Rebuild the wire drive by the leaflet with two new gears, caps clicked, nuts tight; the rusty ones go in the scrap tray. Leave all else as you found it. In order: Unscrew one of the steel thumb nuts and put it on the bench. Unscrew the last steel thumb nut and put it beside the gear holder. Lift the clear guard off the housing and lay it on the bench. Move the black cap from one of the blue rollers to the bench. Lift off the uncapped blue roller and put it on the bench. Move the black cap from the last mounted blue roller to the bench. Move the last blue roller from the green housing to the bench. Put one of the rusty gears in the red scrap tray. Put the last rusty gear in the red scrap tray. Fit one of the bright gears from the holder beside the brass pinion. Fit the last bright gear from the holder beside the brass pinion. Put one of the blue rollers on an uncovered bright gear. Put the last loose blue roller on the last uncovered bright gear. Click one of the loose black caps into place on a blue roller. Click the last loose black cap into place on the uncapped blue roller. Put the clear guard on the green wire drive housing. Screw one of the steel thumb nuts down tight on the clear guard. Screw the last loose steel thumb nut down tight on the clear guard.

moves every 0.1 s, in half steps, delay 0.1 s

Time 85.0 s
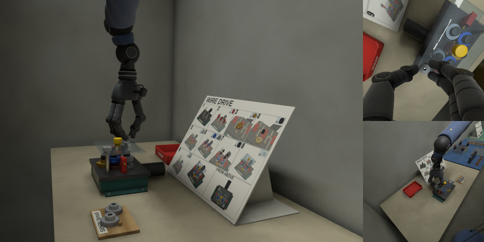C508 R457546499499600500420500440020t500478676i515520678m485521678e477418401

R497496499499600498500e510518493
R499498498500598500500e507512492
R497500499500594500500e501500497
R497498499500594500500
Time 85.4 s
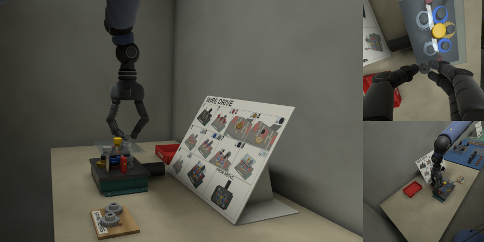C508 R457546498500600500400500507020t500478676i515520678m485521678e478419400

R496498497499594498500e507514496
R496498497500596500500
R496498500500596500500e508518494
R496498500500596500500
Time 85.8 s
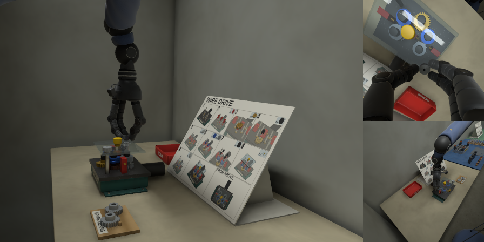C508 R457546498500600500428500570020t500478676i515520678m485521678e479422399

R494498501499596498500e508516498
R494498501499596498500
R494498501500596500500e509518495
R496498500500598500500
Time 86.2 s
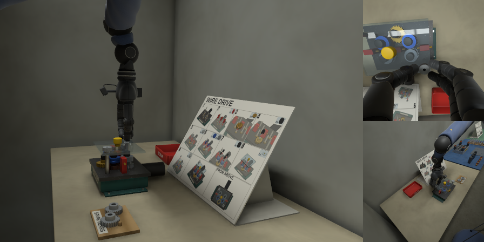C508 R456546498500600500490500599020t500478676i515520678m485521678e481425399

R496496500500596500500e508516494
R495498503500596500500t500501500
R495498503499586498500t500504500i500496500m500496500e506514499
R496498502499560498500t500499500e500500500
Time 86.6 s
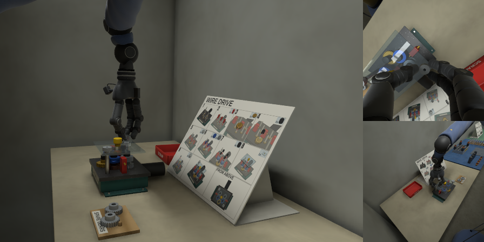C508 R456546498500600500557500582020t500478676i515520678m485521678e482428399

R496496502500530500500m500496500e495488498
R496498500500510500500t500503500i500500499m500499500
Rt500508498i500497498m500496498
Rt500511497i500494498m500493497
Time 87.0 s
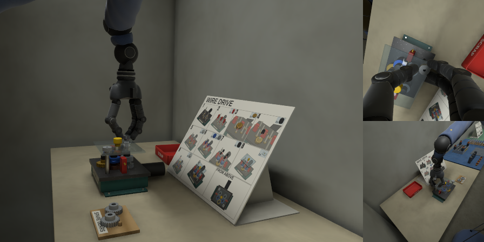C508 R455546498500600500573500569017t500479676i515518677m485519678e481426400

Rt500507497i500494498
R498496501500498500500
R498496501500488500500t500506498
R498496501500470500500i500495499m500494498
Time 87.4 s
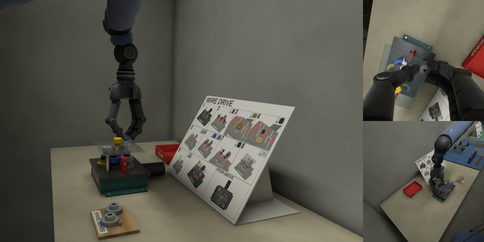C508 R455546498500600500570500571015t500481676i515517677m485519678e481426399

R498496501500440500500e496492497
R500496500500416500500
R500496500500404500500t500508497i500495498e494486497
R500498500500404500500t500509497i500494498m500493498
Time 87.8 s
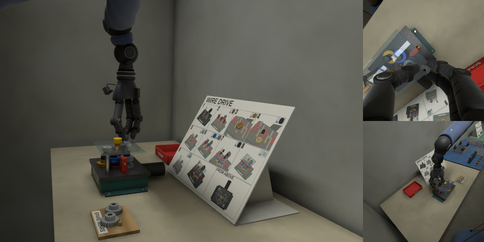C508 R456546498500600500523500597015t500480676i515516678m485518678e480423399

R500498500500402500500t500510496i500493497e495486498
R501498502500402500500t500511496m500492497
R501496502500404500500i500492497e492484502
R500496504500404500500
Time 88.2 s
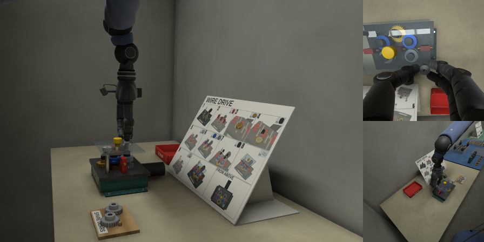C508 R456546498500600500454500589014t500481676i515516677m485518677e478420400

R500496504500402500500e492486502
R500496504500404500500
R500496504500404500500e493486504
R498498505500402500500
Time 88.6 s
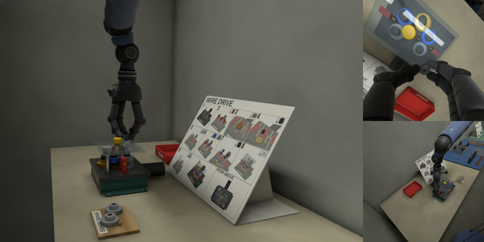C508 R457546498500600500407500538014t500481676i515516677m485518677e476417401

R498498505500402500500e491484505
R497496506500404500500
R497496506500402500500e491484505
R496498505501398502500
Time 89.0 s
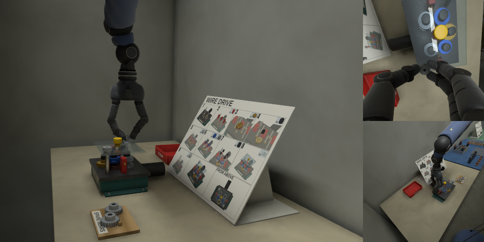C508 R457546498500600500405500468014t500481676i515516677m485518677e474413403

R494496506501398502500e491482505
R494496506500400500500e489480506
R493496504500400500500e488482507
R493498504500398500500e489484506
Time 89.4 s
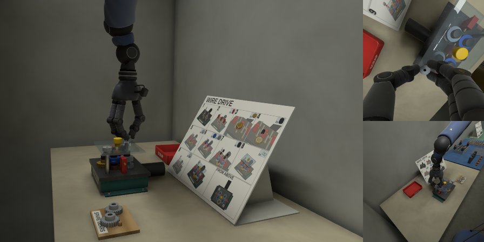C508 R457546499500600500452500412014t500481676i515516677m485518677e472408404

R493498504501398502500e489482506
R492496502501398502500e489482506
R492496502500398500500e488484504
R493498499500398500500e489484506
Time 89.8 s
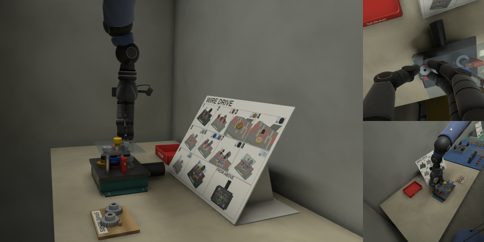C508 R456546499500600500525500403014t500481676i515516677m485519677e469404406

R493498499500400500500
R493496499500400500500e488484504
R495498498501400502500
R495498498499398503500e485482506
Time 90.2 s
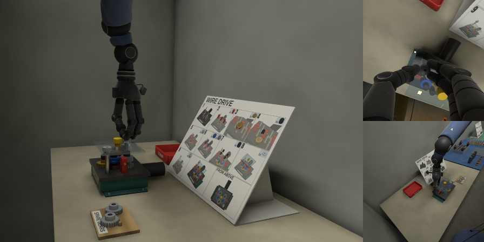C508 R455546499500600500583500445014t500482676i515517677m485519677e466400408

R496496497498398501500t500508497i500494498m500493498
R496496497500400500500t500503499i500498499m500498499
R496498497500404500500t500499500i500501500m500501500e488484504
R498498496500436500500t500498500i500502500m500502500
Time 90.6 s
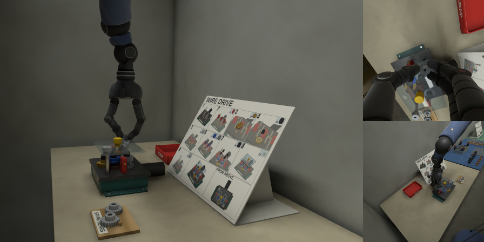C508 R455546499500600500599500514016t500481676i515518678m485520678e462395409

R497498499500478500500t500498500i500502500m500503500
R498498501500532500500m500502500e533540480
R497498504500576500500t500499500i500501500
R499498503500598500500m500499500
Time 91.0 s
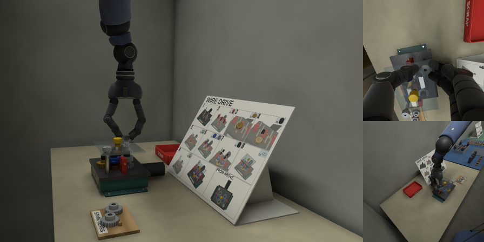C508 R455546499500600500600500499020t500479676i515520678m485522678e466400407

R497498504499602498500
R496498505499600498500
R497498504499600498500e517522493
R499498503500600500500
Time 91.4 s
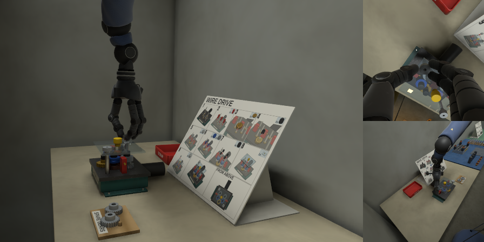C508 R455546499500600500579500439021t500478676i515520678m485521678e469404406

R501498502500602500500e516522492
R499498503500600500500
R498496501499600498500
R498498501499602498500e514522492
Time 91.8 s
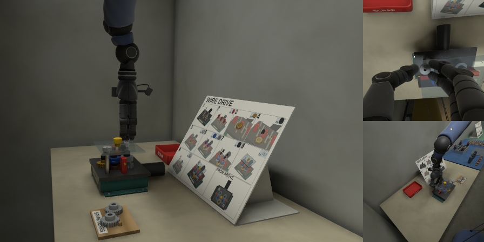C508 R456546499499600500518500402020t500478676i515520678m485521678e472408404

R498498501499600498500
R500498500499602498500e512522493
R500498500502602499500
R500498500502602499500e512522489
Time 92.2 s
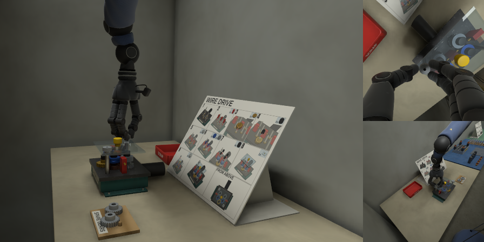C508 R456546499500600500438500421020t500478676i515520678m485521678e475414402

R499498498500600500500
R497498499499600498500
R497498499499600498500e511522494
R497498499500598500500
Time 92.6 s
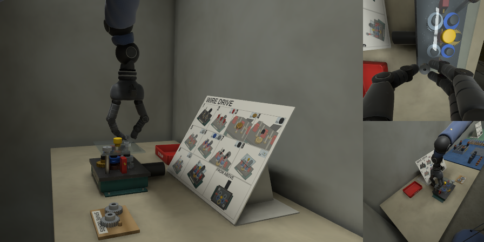C508 R457546499500600500401500483020t500478676i515520678m485521678e477418401

R497496499500596500500e510518493
R498498496500596500500e501502497
R497500499500594500500e499498498
R496498500500594500500
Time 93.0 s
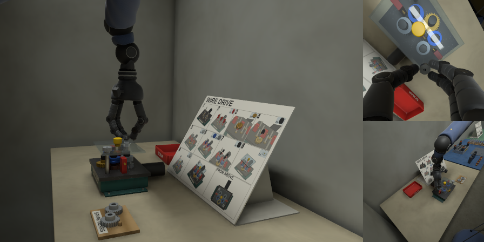C508 R457546498500600500414500550020t500478676i515520678m485521678e478419400

R496498500500594500500e509518495
R495498498500594500500
R495498498500596500500
R496498500500596500500i500501500e509518495
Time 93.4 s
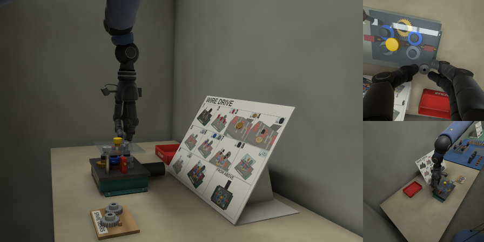C508 R456546498500600500466500594021t500478676i515520678m485521678e479422399

R494498501499598498500
R494496501499596498500t500499500
R494498501500594500500m500501500e509522495
R496498502500596500500
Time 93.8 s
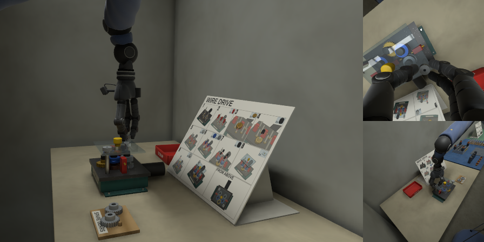C508 R456546498500600500535500594022t500477676i515521678m485521678e481425399

R496498502500584500500t500504500i500496500m500496500e505514497
R496498502500556500500
R496498502500528500500t500504500i500496500
R496498502500510500500t500501500i500499500m500499500
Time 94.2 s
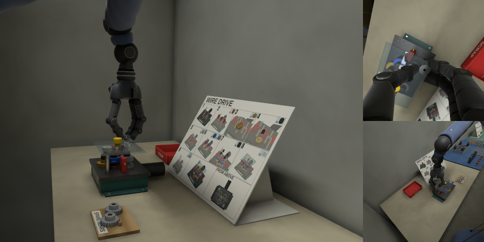C508 R456546498500600500572500570017t500479677i515519678m485519678e482427399

Rt500505498i500497499m500496499
Rt500510496i500494497m500493497
Rt500512495i500492497m500492497
R498498501500496500500m500491497
R498496501500486500500
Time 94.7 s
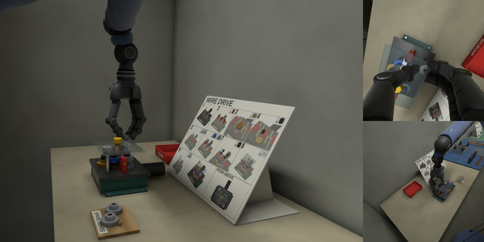C508 R455546498500600500572500569015t500481676i515517677m485518678e482427399

R498496501500466500500
R498496501500436500500t500511496e496490497
R500496500500414500500
R500496500500406500500e495486498
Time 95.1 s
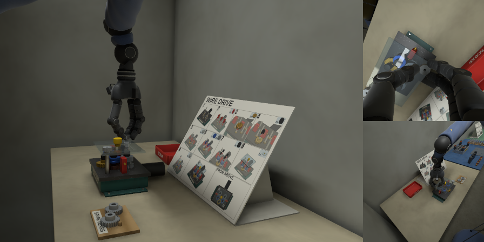C508 R456546498500600500553500585014t500481676i515517677m485518678e481426399

R500496500500404500500
R500496500500404500500e493486499
R499498503500404500500
R499496503500404500500e494486501
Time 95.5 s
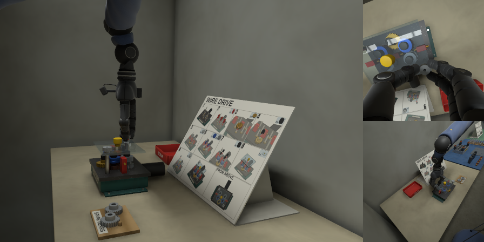C508 R456546498500600500477500597014t500481676i515517677m485518678e479422399

R499496503500402500500
R499496503500402500500e492486502
R499496503500404500500
R497498504500404500500e494486501
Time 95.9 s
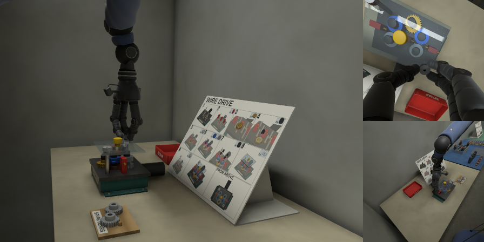C508 R457546498500600500419500559014t500481676i515517677m485518678e478419400

R497498504500402500500
R497496504500400500500e491482505
R497496504500398500500
R496496505500400500500e491484505
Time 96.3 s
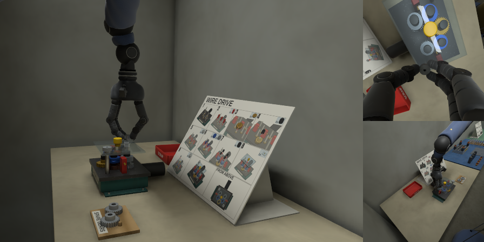C508 R457546498500600500400500491014t500481676i515517677m485518678e476415402

R496498505500398500500
R496498505500400500500e489482506
R495496503500398500500
R495496503500400500500e490484503
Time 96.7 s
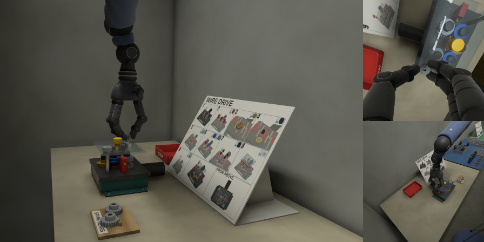C508 R457546499500600500432500426014t500481676i515517677m485518678e473411404

R495498503500398500500
R494496501500400500500e489482506
R494496501501398502500
R494498501501400502500e488482504
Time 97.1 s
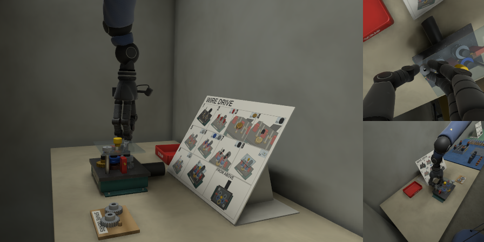C508 R456546499500600500500500400014t500481676i515517678m485518678e471407405

R495498498500398500500
R495496498500398500500
R495498498500400500500e488484504
R496498497500400500500
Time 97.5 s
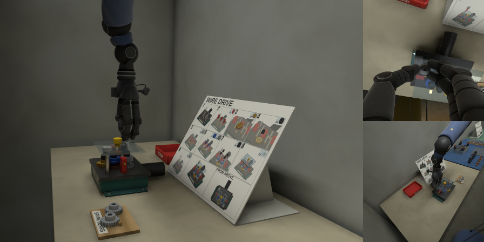C508 R456546499500600500568500427014t500481676i515518678m485518678e467402407

R496496497500400500500e487482505
R496498497501400502500t500507497i500495498m500495498
R496498497500400500500t500502500i500499500m500499500e487482505
R499498498500408500500t500499500i500501500m500501500
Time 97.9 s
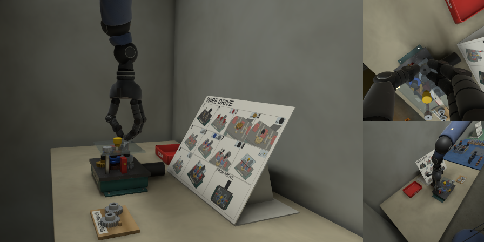C508 R455546499500600500600500491015t500481676i515518678m485518678e464398408

R497498499498444501500t500498500i500502500m500502500
R498498501500490500500t500497500i500502500m500503500
R497498504500542500500m500502500e532542483
R497498504500580500500t500499500i500501500
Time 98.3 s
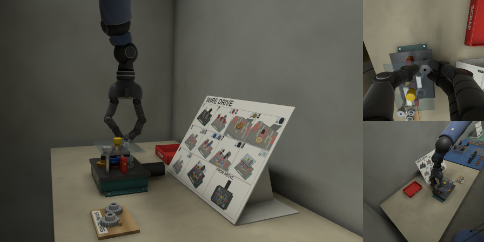C508 R455546498500600500598500519020t500478676i515520678m485521678e465399407

R499500503500598500500
R497496504499602498500
R496496505499600498500i500501500m500501500e518524495
R497498504499600498500t500499500
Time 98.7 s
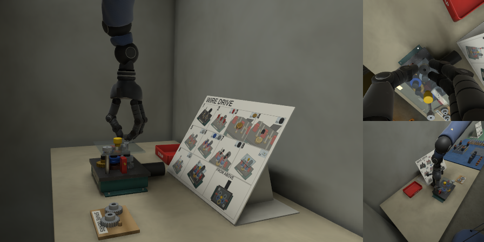C508 R455546499500600500587500451021t500477676i515521678m485521678e470406405

R499498503500602500500e516524492
R501498502500600500500
R500498500500600500500e513522491
R498498501499600498500
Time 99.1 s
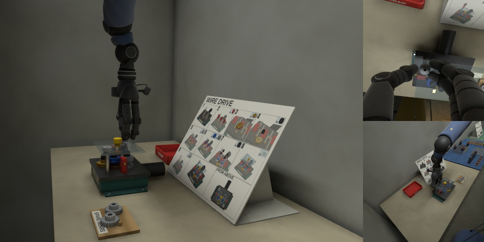C508 R456546499499600500531500405023t500477677i515522678m485522678e473410403

R498498501499602498500
R498498501499602498500e514524492
R500498500500600500500
R500498500500600500500e511520492
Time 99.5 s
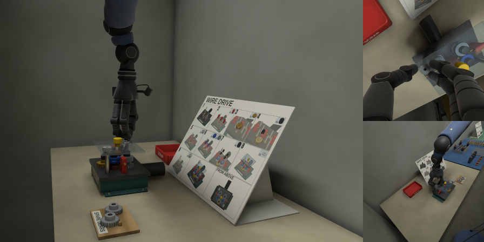C508 R456546499500600500459500409023t500476677i515522678m485522678e475415402

R500498500499600498500
R500498500499602498500e511520494
R497498499499600498500
R497498499500598500500e510520490
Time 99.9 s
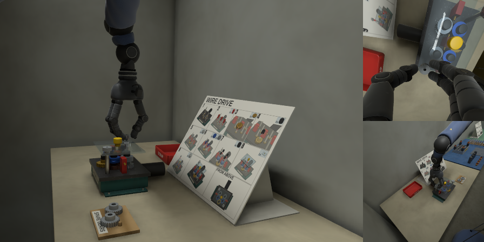C508 R457546499500600500408500460023t500476677i515522678m485522678e477418401

R496498497500598500500e503508494
R498498496500594500500e500500496
R497498499499594498500
R497498499499594498500e509516495
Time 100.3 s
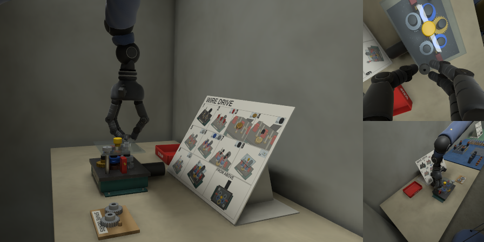C508 R457546498500600500404500529023t500476677i515522678m485522678e478419400

R495498498500596500500
R495496498500596500500e510520493
R496498500500598500500
R496498500499598498500e509516495
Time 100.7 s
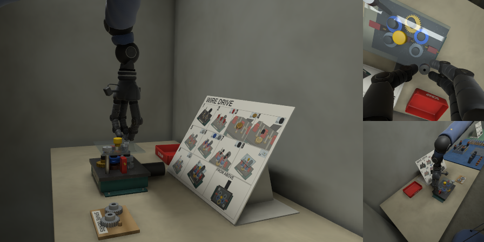C508 R456546498500600500446500584023t500476677i515522678m485522678e480423399

R496498500499596498500
R494498501500596500500e507516496
R494498501500596500500
R495496503500596500500
